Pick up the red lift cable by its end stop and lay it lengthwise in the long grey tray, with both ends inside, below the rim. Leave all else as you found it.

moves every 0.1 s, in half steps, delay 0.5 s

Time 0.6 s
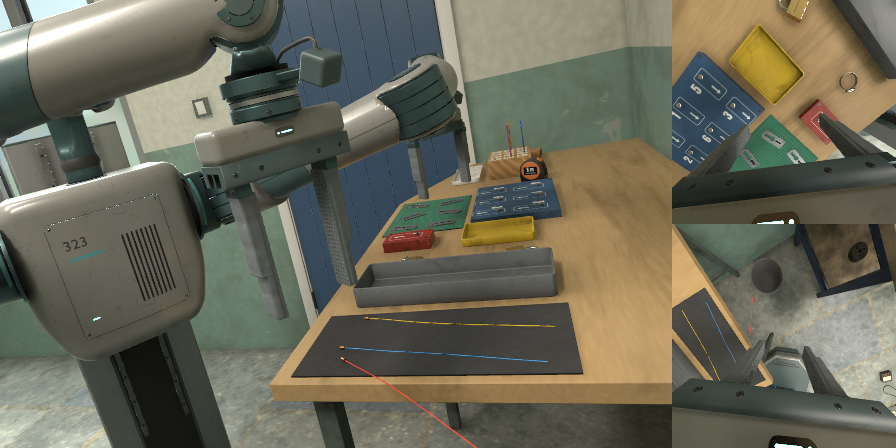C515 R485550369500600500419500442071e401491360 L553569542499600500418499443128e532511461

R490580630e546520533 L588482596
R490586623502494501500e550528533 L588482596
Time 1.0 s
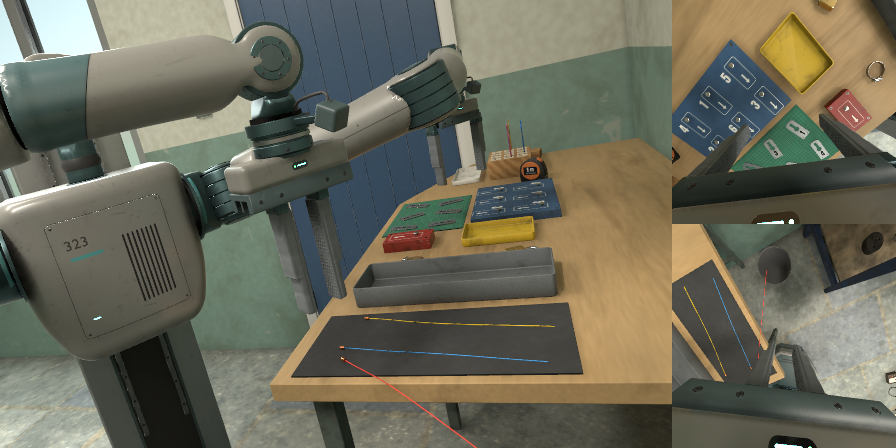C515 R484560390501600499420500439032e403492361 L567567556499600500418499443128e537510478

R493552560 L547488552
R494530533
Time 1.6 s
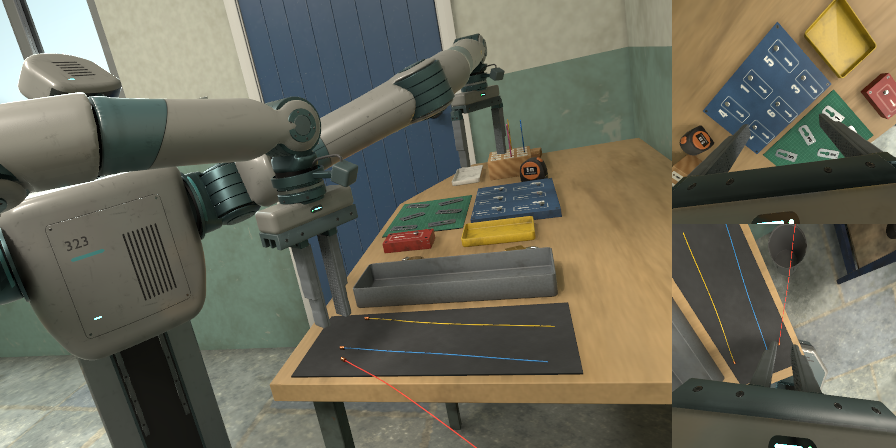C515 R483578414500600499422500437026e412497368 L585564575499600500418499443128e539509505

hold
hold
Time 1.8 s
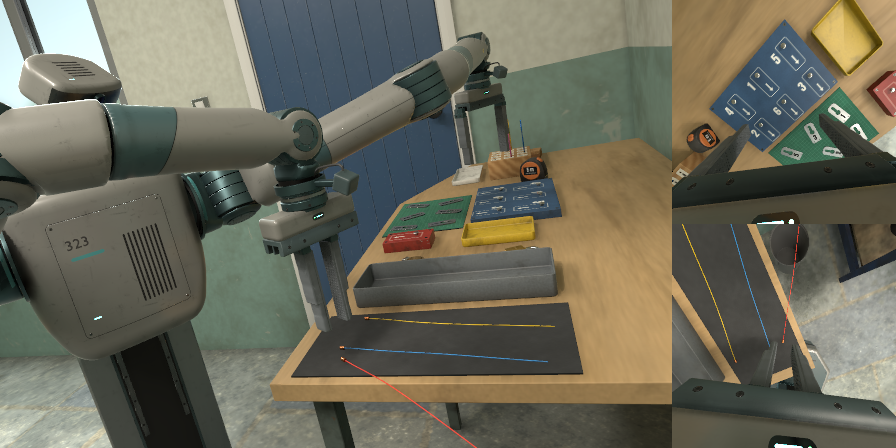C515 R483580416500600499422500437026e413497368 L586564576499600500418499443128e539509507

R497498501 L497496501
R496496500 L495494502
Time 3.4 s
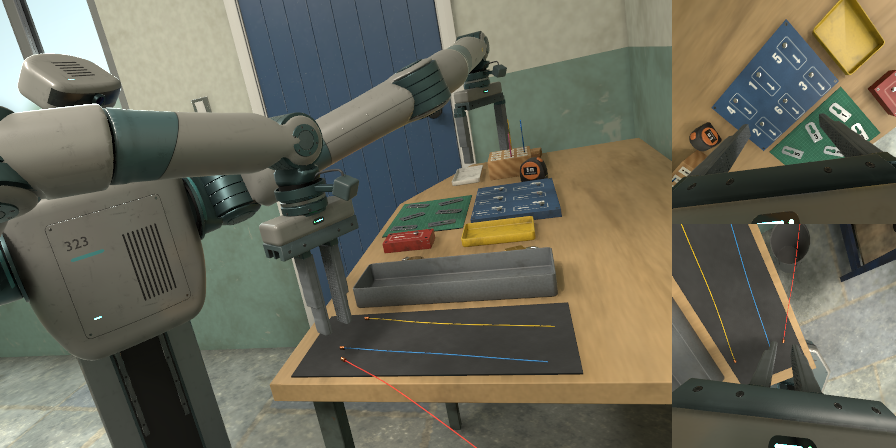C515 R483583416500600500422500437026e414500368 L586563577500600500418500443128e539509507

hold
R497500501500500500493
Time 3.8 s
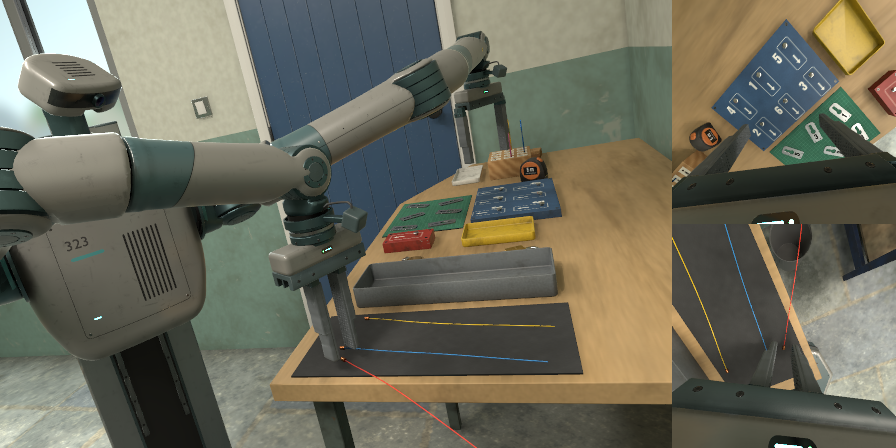C515 R483593416500600500422500437026e416505367 L586563577500600500418500443128e539509507

hold
R497498501500500500481
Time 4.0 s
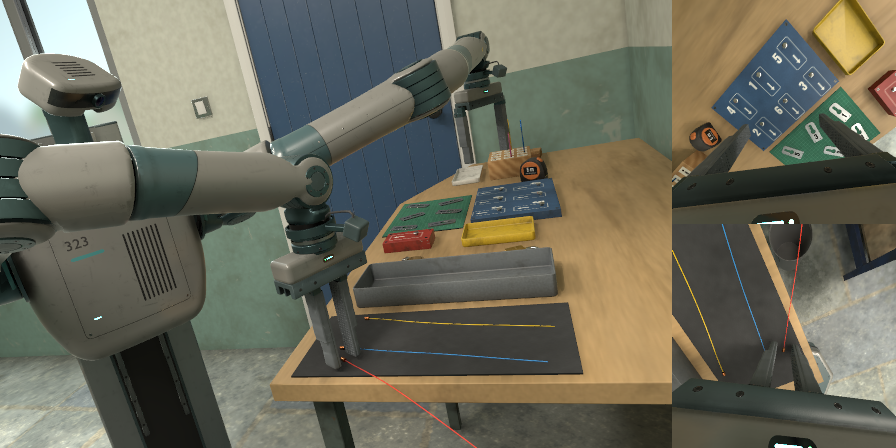C515 R483595416500600500422500437026e416506367 L586563577500600500418500443128e539509507

hold
hold
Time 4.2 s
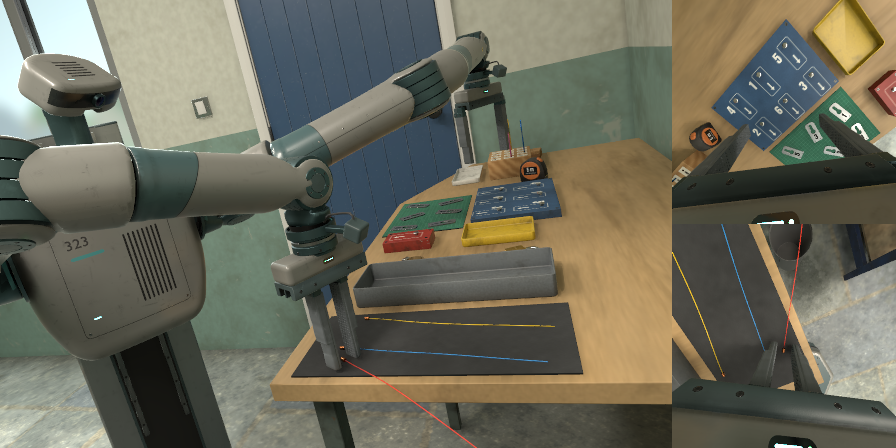C515 R483595416500600500422500437019e416506367 L586563577500600500418500443128e539509507

hold
hold
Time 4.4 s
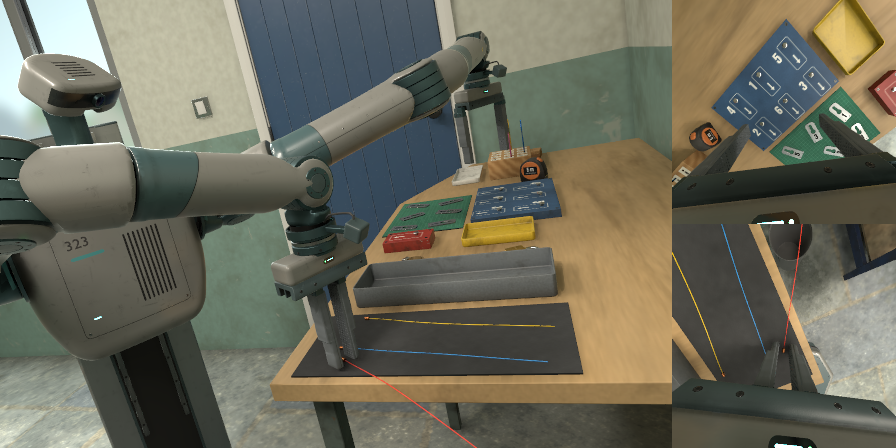C515 R483595416500600500422500437019e416506367 L586563577500600500418500443128e539509507

hold
R497470501
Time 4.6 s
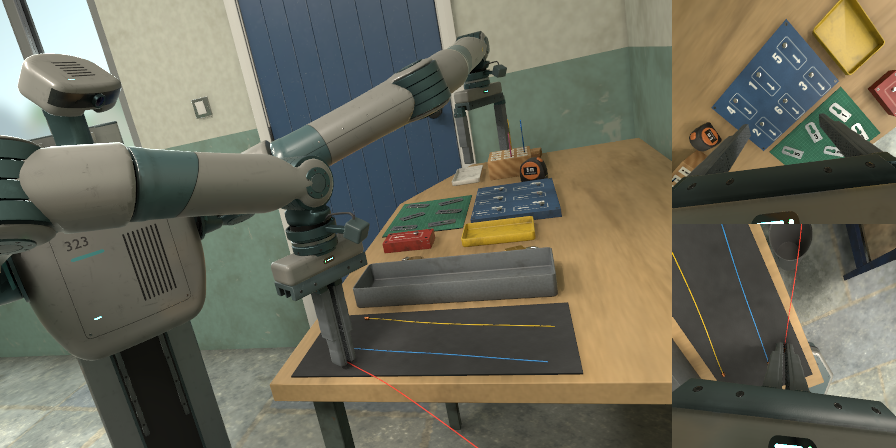C515 R483595416500600500422500437005e416506367 L586563577500600500418500443128e539509507

R497440501e492466507
R497400501e485446510
R499372502501498498500e481434515
R501356512502496496500
R507356529503490495500
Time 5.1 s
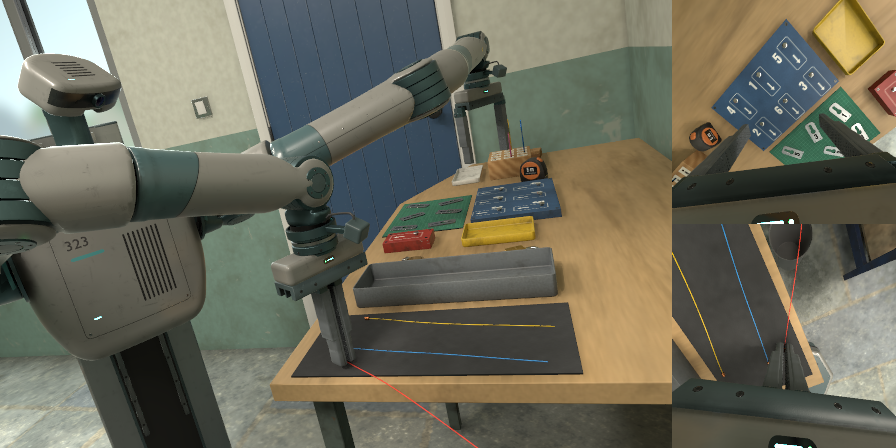C515 R483594416500600500422500437005e416506367 L586563577500600500418500443128e539509507

R516384560506482489500
R524420592508474481500
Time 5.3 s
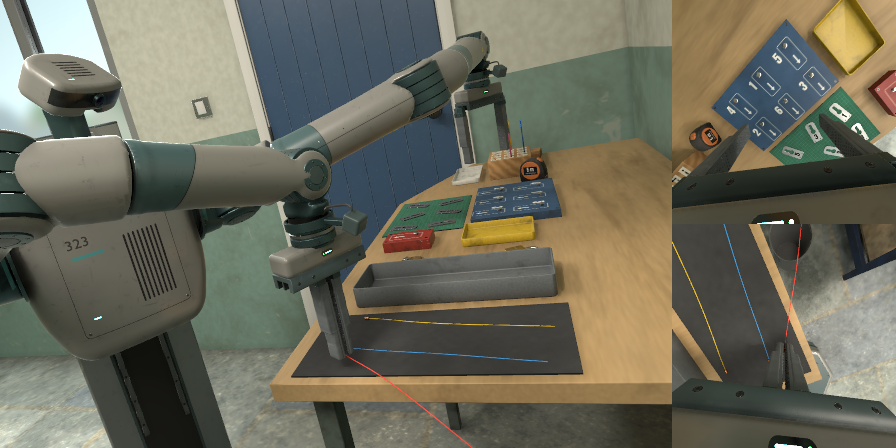C515 R483588416500600500422500437005e415502367 L586563577500600500418500443128e539509507

R533462614512468477500
R536490625513464475500e532512533
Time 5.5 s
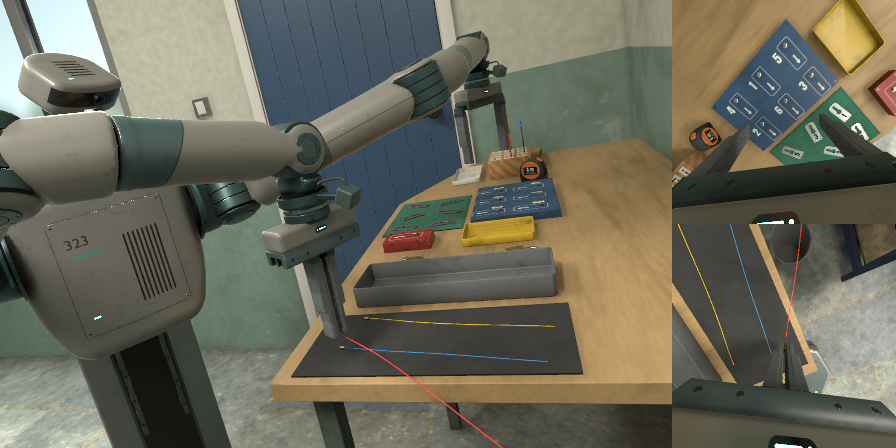C515 R483578416501600500423501436005e413497368 L586563577500600500418500443128e539509507

R538510630517462475500e538524531
R537516632517462475500e541534530
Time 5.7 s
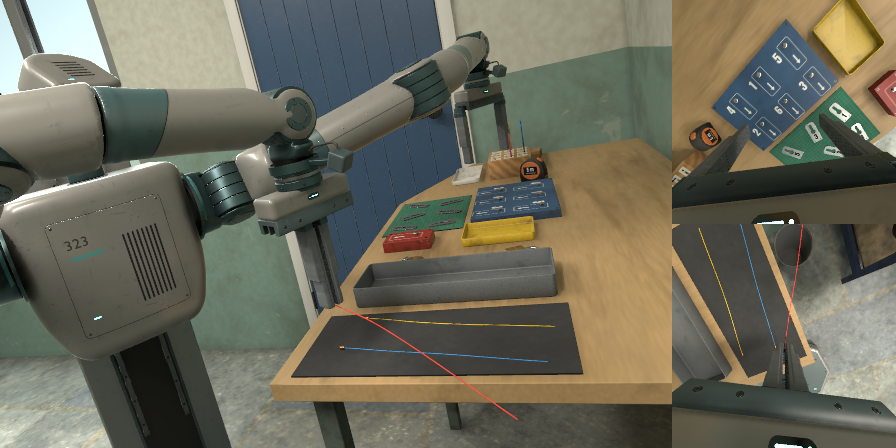C515 R484568419503600501425503434005e412492370 L586563577500600500418500443128e539509507

R536520634519464476500
R534518633519464476500
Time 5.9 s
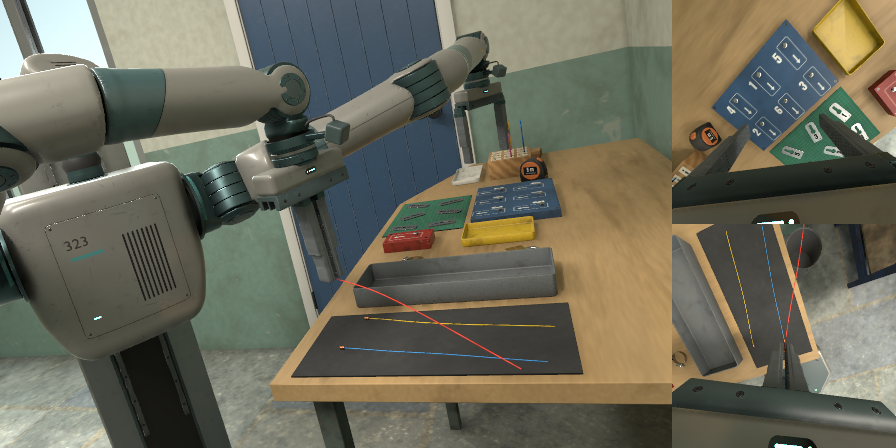C515 R486563427508600504431508428005e413491373 L586563577500600500418500443128e539509507

R534520633521464477500
R532518628522466480500
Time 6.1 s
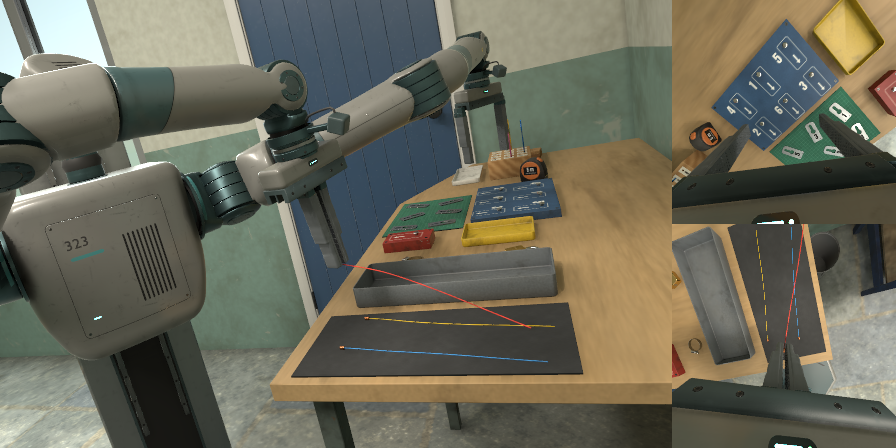C515 R489564437513599508439515422005e416492375 L586563577500600500418500443128e539509507

R527516611520470483500
R521512590516478486500
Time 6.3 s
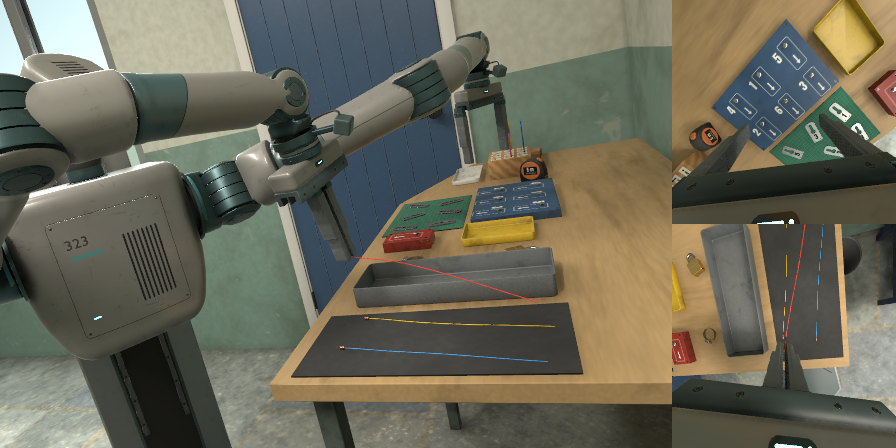C515 R492565447518597514448522418005e419494378 L586563577500600500418500443128e539509507

R512506558512486490500
hold
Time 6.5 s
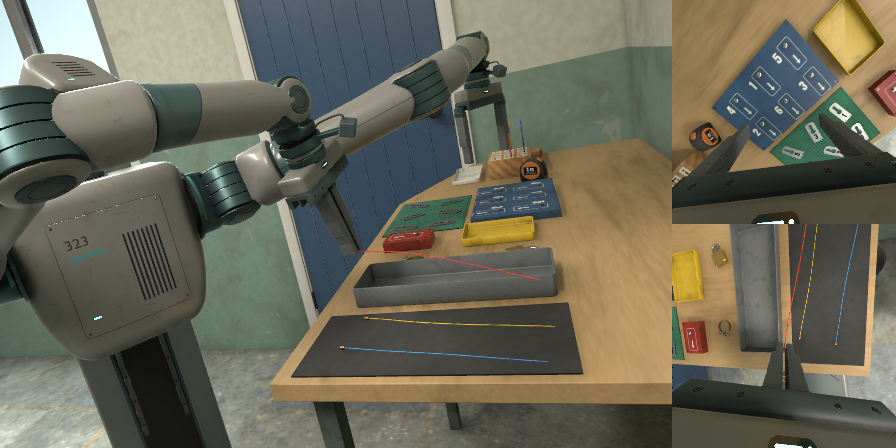C515 R495567457522595521457529415005e422498380 L586563577500600500418500443128e539509507

hold
hold
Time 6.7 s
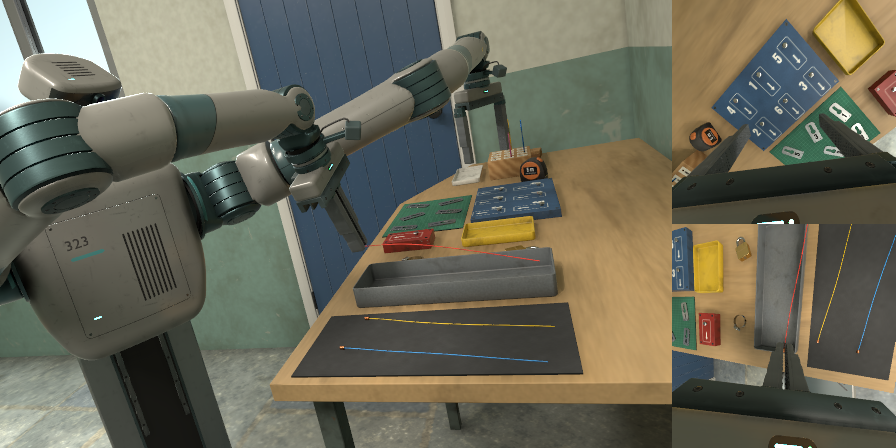C515 R497569466524593528466535413005e425503382 L586563577500600500418500443128e539509507

hold
R497520501
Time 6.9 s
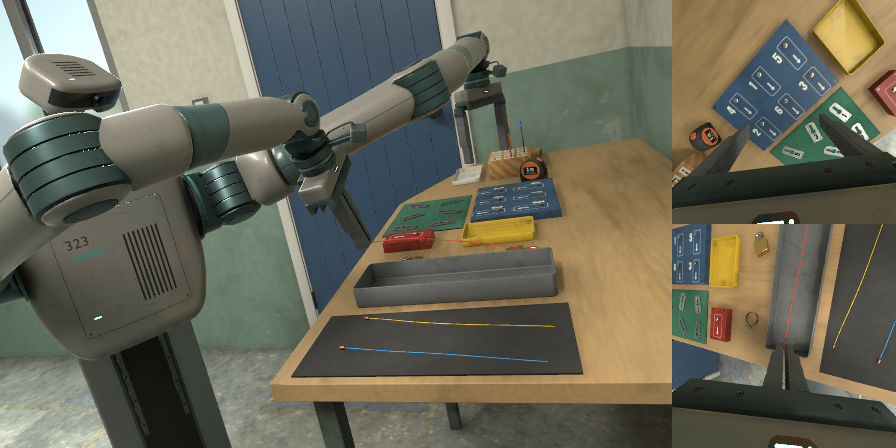C515 R499570472525591533471539413005e427505384 L586563577500600500418500443128e539509507

R497544501
R497572501
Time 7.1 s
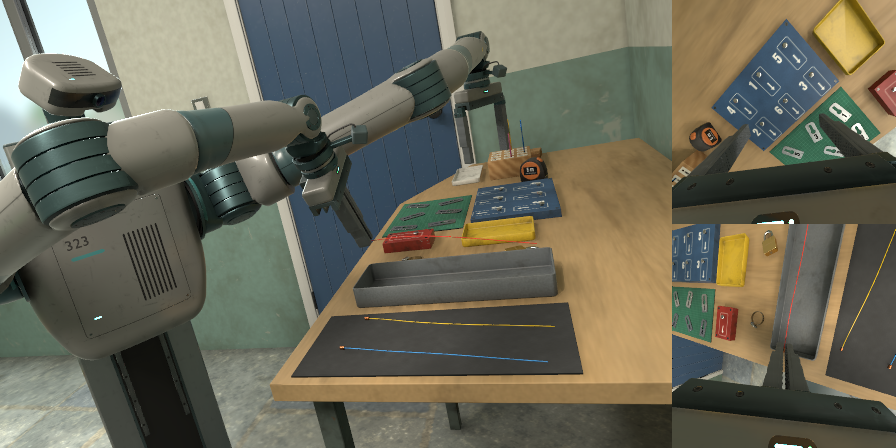C515 R499570473525590534472541413005e428506384 L586563577500600500418500443128e539509507

R500590500e516544504
R500594500
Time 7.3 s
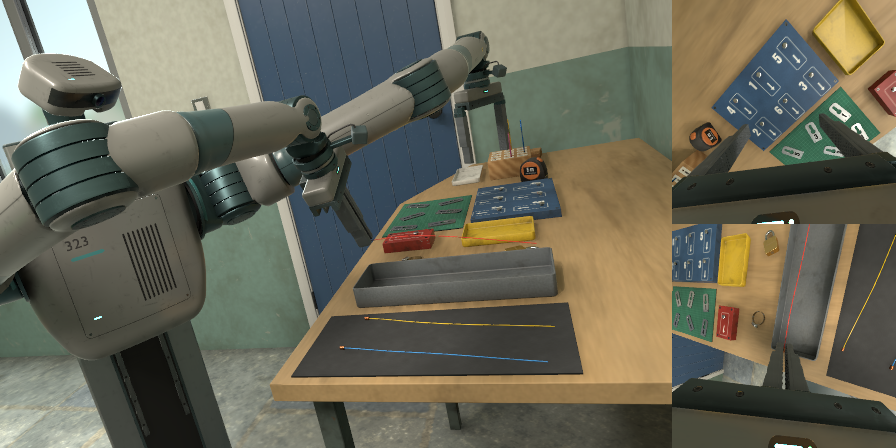C515 R499570473526590535473541413005e428506384 L586563577500600500418500443128e539509507

R500590500
R497574501
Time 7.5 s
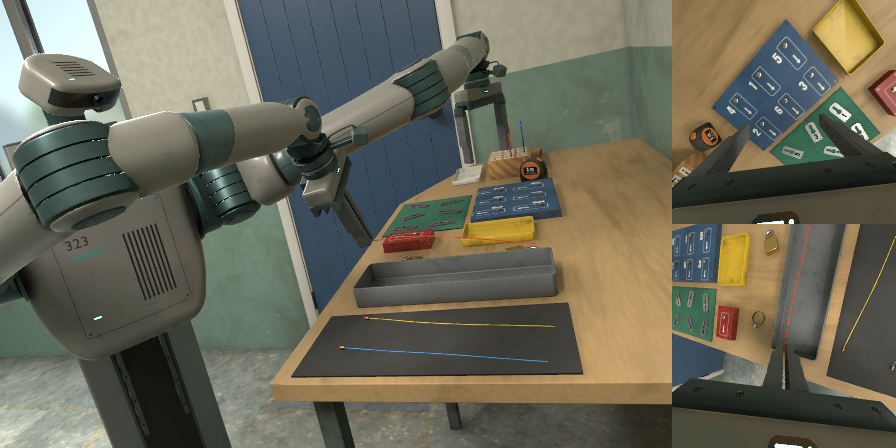C515 R499572473526590535473541413005e428508384 L586563577500600500418500443128e539509507

R496558500
R496536500
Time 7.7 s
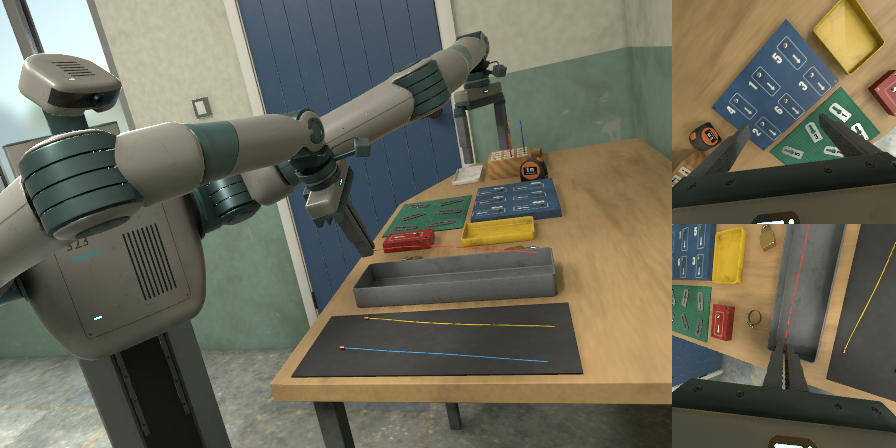C515 R499578473525590535473541413005e429511384 L586563577500600500418500443128e539509507

hold
hold
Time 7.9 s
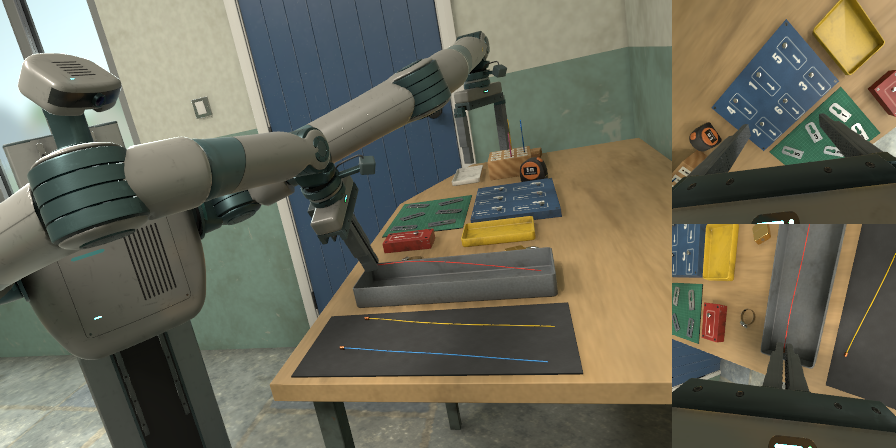C515 R500586473525590535473541413005e430514384 L586563577500600500418500443128e539509507

hold
hold
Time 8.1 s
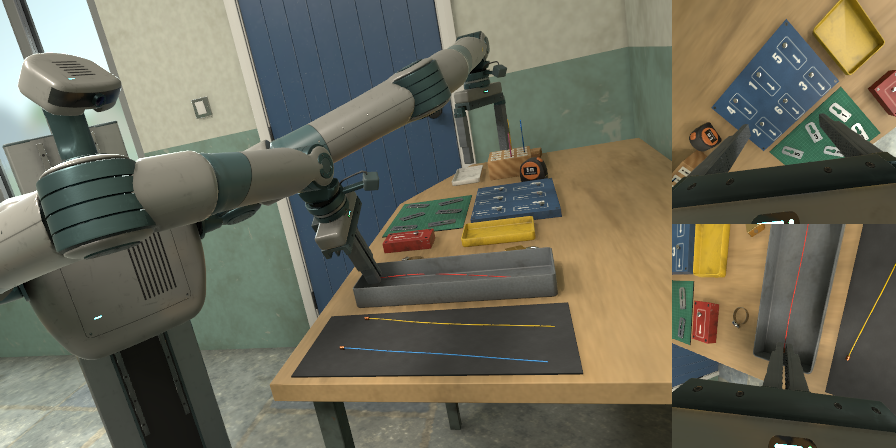C515 R500591473525590535473541413005e431517384 L586563577500600500418500443128e539509507

R498498499498500499510
hold
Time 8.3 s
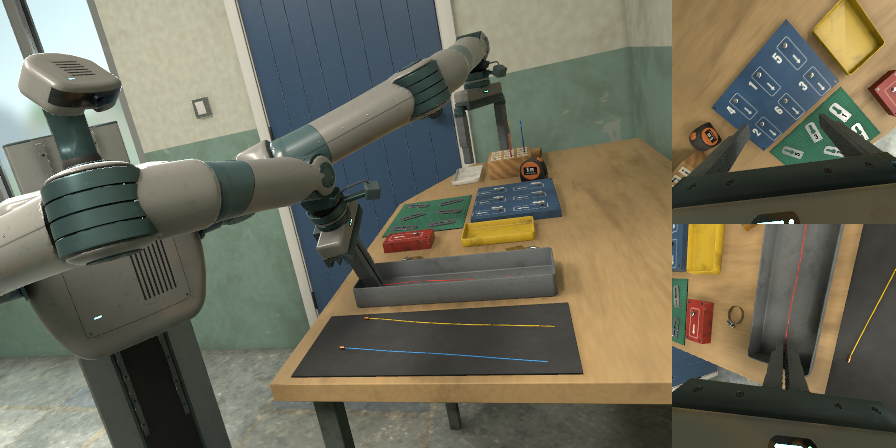C515 R500593473525590535473541413005e431518383 L586563577500600500418500443128e539509507

hold
R497498501500500500500
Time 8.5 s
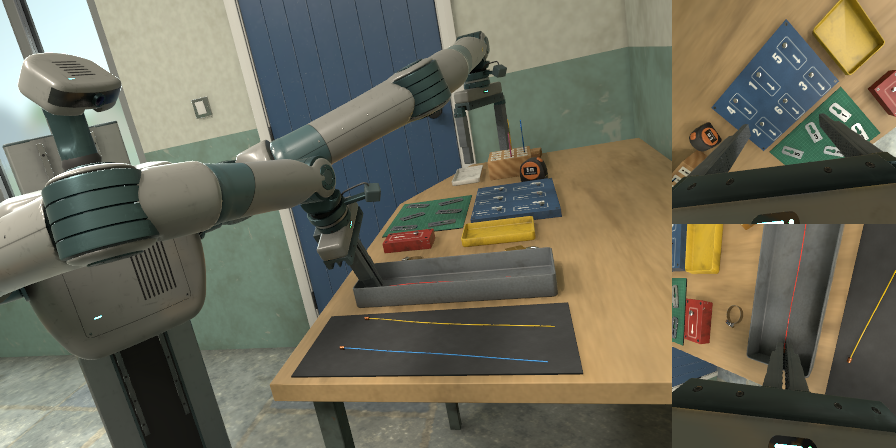C515 R500593473525590535473541413005e431518384 L586563577500600500418500443128e539509507

R497494501
R497474501
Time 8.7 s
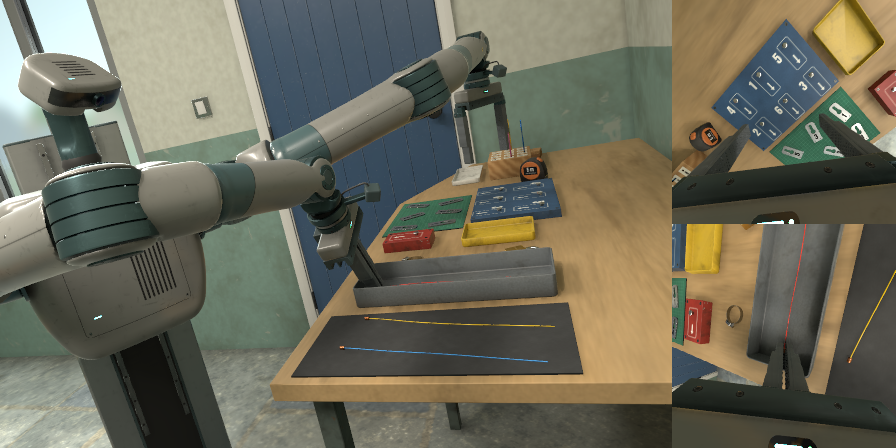C515 R500593473525590535473541413015e431518384 L586563577500600500418500443128e539509507

R498446499500500500506
R497410494
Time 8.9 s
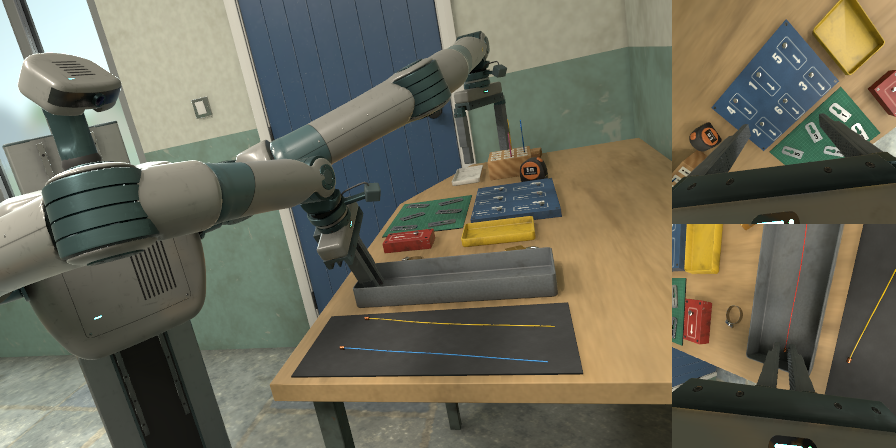C515 R500593473526590534473541413015e431518384 L586563577500600500418500443128e539509507

R492386485500500500518
R487372473
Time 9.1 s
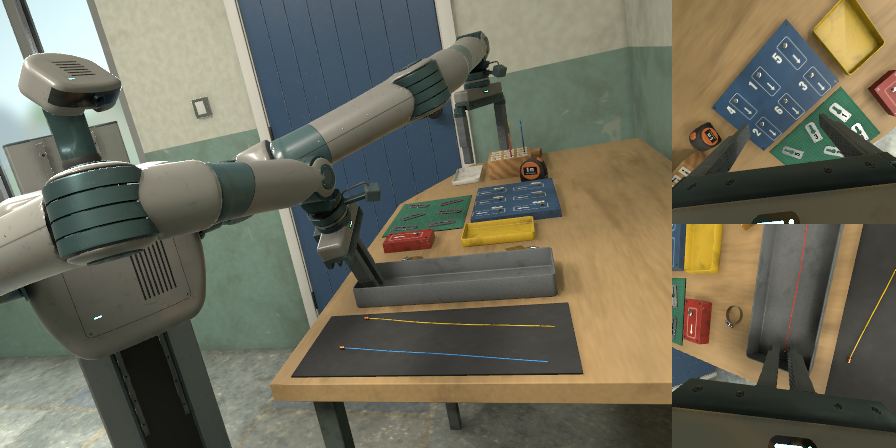C515 R500593473526590534473541413015e431518384 L586563577500600500418500443128e539509507

R483374464500498500506
R484390462
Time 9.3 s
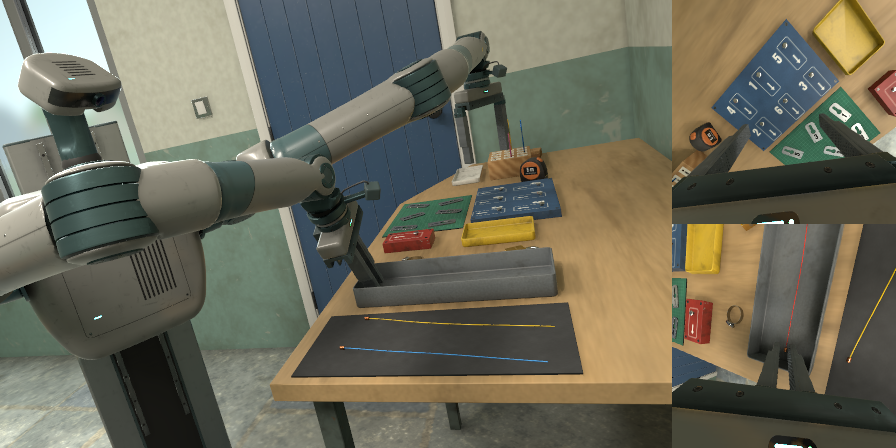C515 R500591473526590534473541413016e431517384 L586563577500600500418500443128e539509507

R487412468
R491442479
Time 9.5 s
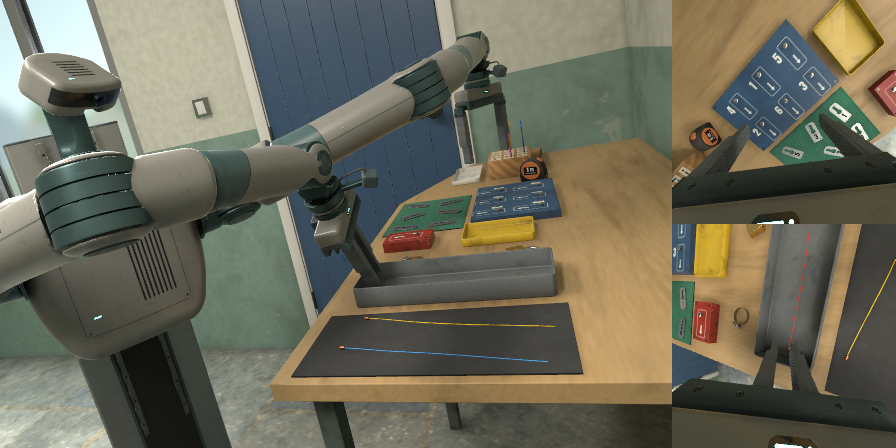C515 R500583472526590534473541413034e429513383 L586563577500600500418500443128e539509507

hold
hold
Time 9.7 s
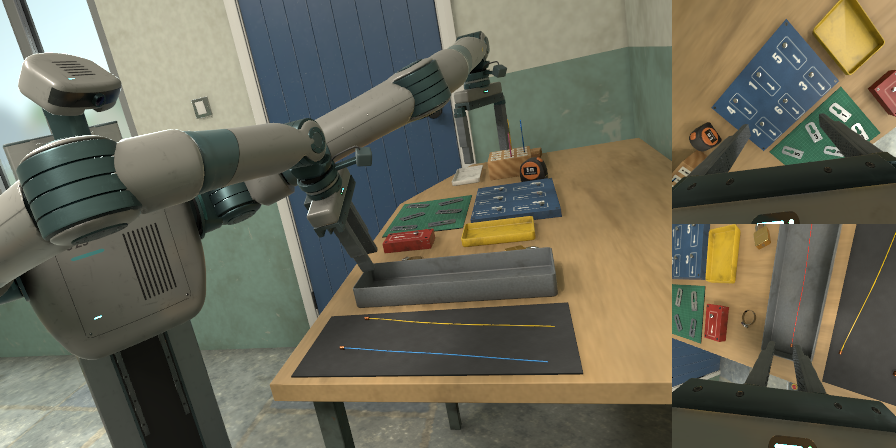C515 R499574470526590534473541413040e427508381 L586563577500600500418500443128e539509507

hold
hold
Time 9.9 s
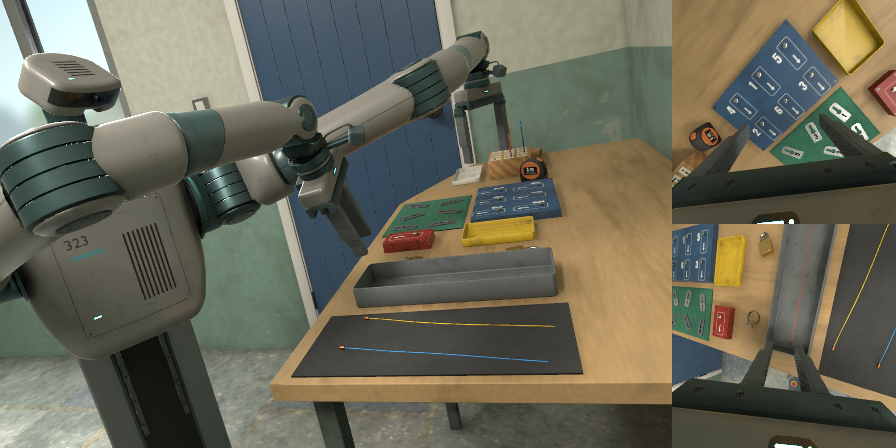C515 R498566467526590534473541413040e425505379 L586563577500600500418500443128e539509507

hold
hold
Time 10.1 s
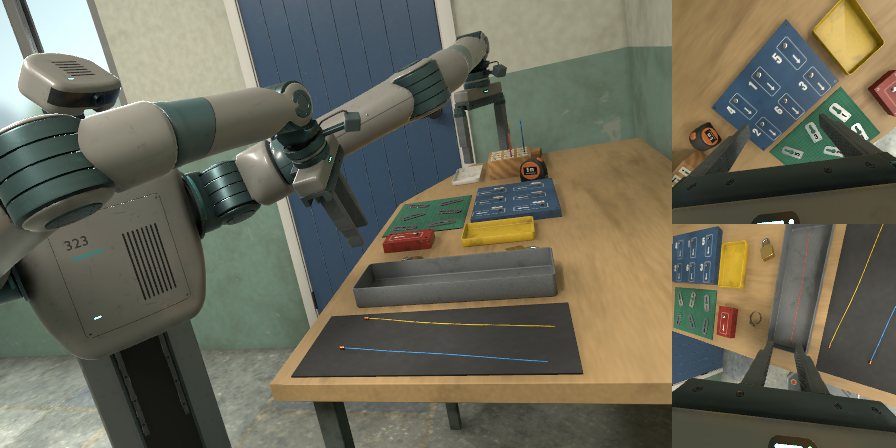C515 R497563466525590534473541413040e424504379 L586563577500600500418500443128e539509507

hold
hold
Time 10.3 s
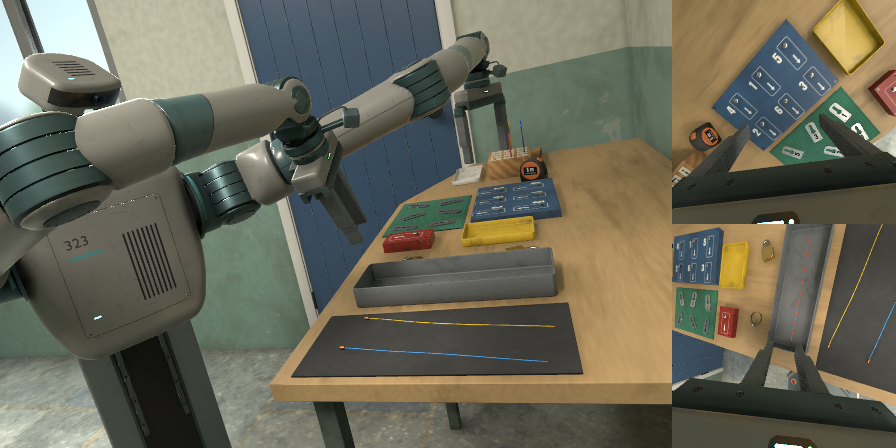C515 R497562466525590534473541413040e424503379 L586563577500600500418500443128e539509507

hold
hold
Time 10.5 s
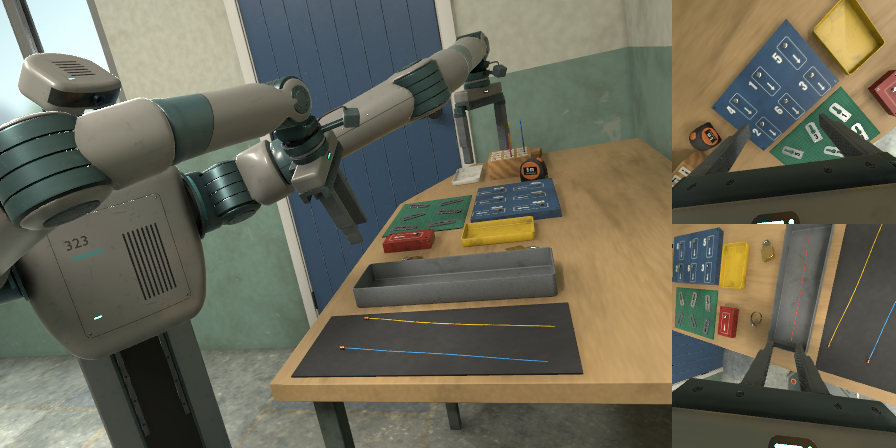C515 R497562466525590534473541413040e424503379 L586563577500600500418500443128e539509507

hold
hold
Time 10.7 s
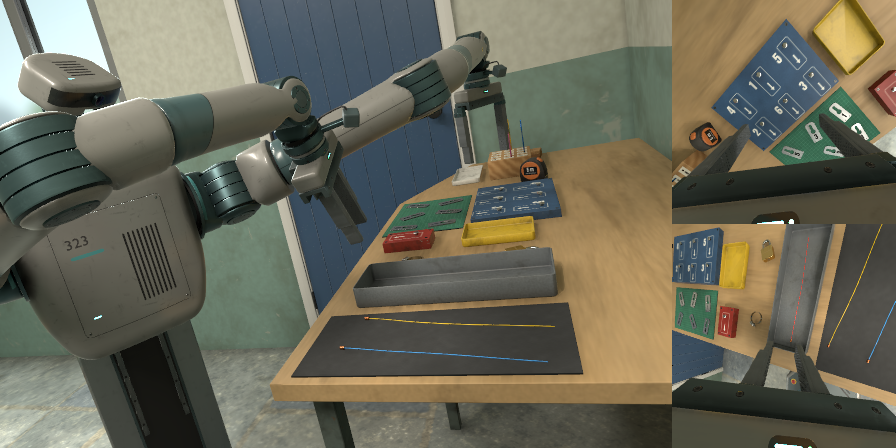C515 R497562466525590534473541413040e424503379 L586563577500600500418500443128e539509507

hold
hold
